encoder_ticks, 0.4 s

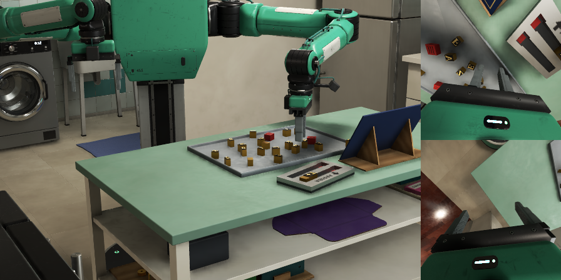R joints 96 43 -84 103 -84 99 -119, 574 -199 1100, 0 0 -100, 0 100 0, 110. L joints 87 57 -96 96 87 -81 -76, 606 365 937, 1 0 -100, 91 -41 0, 34. Torso joints 657. Base. Camera 2295 -88 1450, -95 11 -29, 12 99 -2
3138,2538,1097,3222,1097,3175,693,110,3040,2702,953,3139,3038,1124,1187,34,657,0,0,2048

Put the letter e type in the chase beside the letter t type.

3140,2537,1098,3220,1099,3177,692,110,3050,2769,919,3248,3025,1141,1030,34,654,0,0,2048
